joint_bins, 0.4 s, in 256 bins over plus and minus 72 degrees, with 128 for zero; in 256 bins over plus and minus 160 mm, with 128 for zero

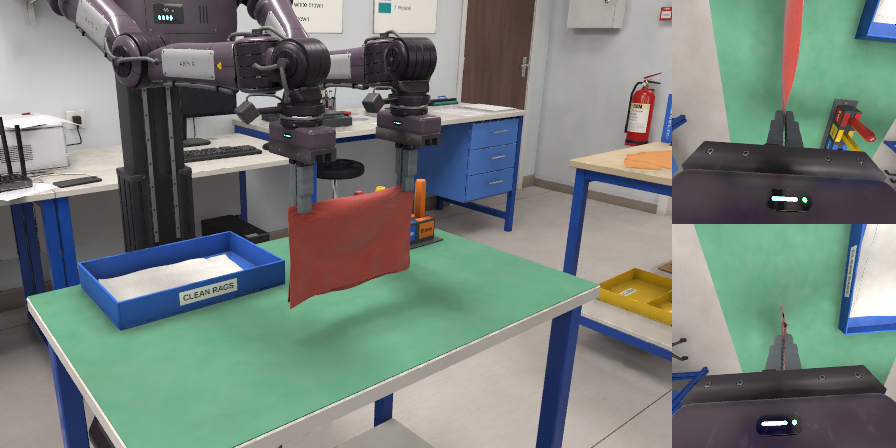R joints 54 -12 -8 40 -6 -95 -70, 672 -63 1013, 0 0 -100, -100 0 0, 2. L joints 49 -5 -4 49 -2 -99 -82, 671 153 1014, 0 0 -100, -100 0 0, 3. Torso joints 870. Base. Camera 1405 -557 1264, -76 58 -31, 61 80 1

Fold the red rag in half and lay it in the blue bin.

105 134 126 164 124 121 128 10 112 126 121 152 129 126 133 14 128 128 128 128
